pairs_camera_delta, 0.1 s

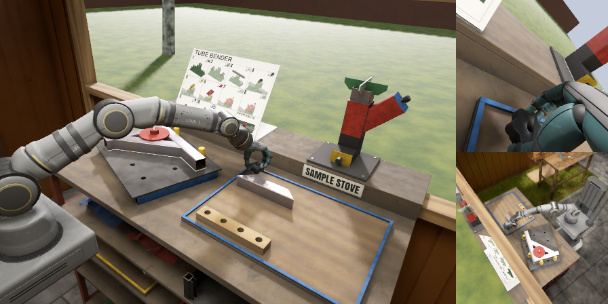R 96 46 1064, 5 85 52, 91 -26 32, 42, tips 13 12 104, 18 66 105, 3 67 105. Base. Camera 604, 4 -87 -48

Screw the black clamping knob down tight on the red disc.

position x=-23 y=-37 z=-9 rotation rx=+0.0 ry=-3.7 rz=-1.7 grip=-15 thumb thumb_x=+1 thumb_y=+14 thumb_z=-2 index index_x=+0 index_y=-9 index_z=-1 middle middle_x=+0 middle_y=-6 middle_z=-1
